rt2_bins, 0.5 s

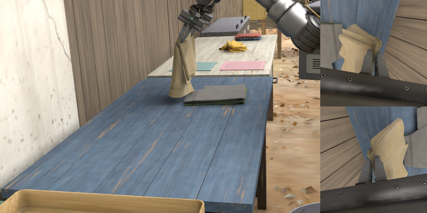R 728 -75 301, 51 21 -84, -80 -24 -55, 8. L 663 127 301, 51 21 -84, 80 24 55, 8. Base. Camera -374 1868 580, 54 -80 -27, -84 -54 -7

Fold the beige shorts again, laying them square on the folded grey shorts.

0 158 129 126 127 110 137 242 148 125 126 128 110 139 243 128 128 128
